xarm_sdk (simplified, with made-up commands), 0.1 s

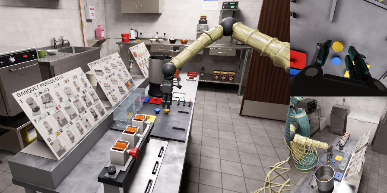R 746 -353 79, 1 0 -100, 9 100 0, 52. Base. Camera 642 829 614, 19 -91 -38, -98 -21 0
arm.set_servo_cartesian([745.7, -352.7, 78.6, 179.8, 0.4, 175.1])
arm.set_gripper_position(393)
base.move(0.0, 0.0, 0.0)

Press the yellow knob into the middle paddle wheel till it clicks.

arm.set_servo_cartesian([745.4, -354.6, 78.2, 180.0, 0.0, 175.1])
